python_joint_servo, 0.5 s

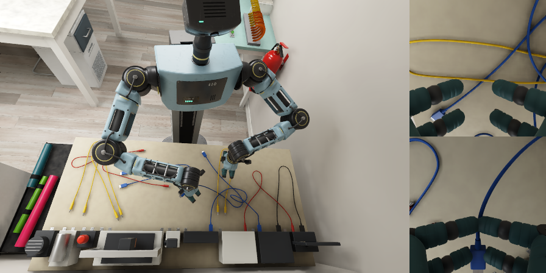R joints 62 33 -81 102 65 -89 35, 433 -97 82, 1 -1 -100, 84 54 0, 0, tips 19 -5 108, 19 7 108, -19 13 107, -19 -13 107. L joints 63 44 -86 121 65 -87 -121, 359 118 86, 0 0 -100, 95 -31 0, 26, tips 19 21 109, 19 -21 109, -19 -21 109, -19 21 109. Torso joints 795. Base. Camera 598 -167 984, -42 21 -88, 21 97 13
right.servo_j([1.082, 0.584, -1.408, 1.787, 1.137, -1.555, 0.606])
right.gripper.move(0.000)
right.move_thumb(0.019, -0.005, 0.108)
right.move_index(0.019, 0.007, 0.108)
right.move_middle(-0.019, 0.013, 0.107)
right.move_ring(-0.019, -0.013, 0.107)
left.servo_j([1.094, 0.771, -1.507, 2.120, 1.131, -1.521, -2.106])
left.gripper.move(0.026)
left.move_thumb(0.019, 0.021, 0.109)
left.move_index(0.019, -0.021, 0.109)
left.move_middle(-0.019, -0.021, 0.109)
left.move_ring(-0.019, 0.021, 0.109)
torso.move(0.795)
base.move(0.000, 0.000, 0.000)

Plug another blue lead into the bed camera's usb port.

right.servo_j([1.160, 0.640, -1.470, 1.562, 1.213, -1.412, -0.337])
right.move_thumb(0.019, 0.005, 0.099)
right.move_index(0.019, -0.009, 0.094)
right.move_middle(-0.019, -0.002, 0.095)
right.move_ring(-0.019, 0.003, 0.094)
left.servo_j([1.117, 0.619, -1.641, 2.226, 1.072, -1.538, -2.500])
left.move_thumb(0.019, 0.021, 0.110)
left.move_index(0.019, -0.022, 0.109)
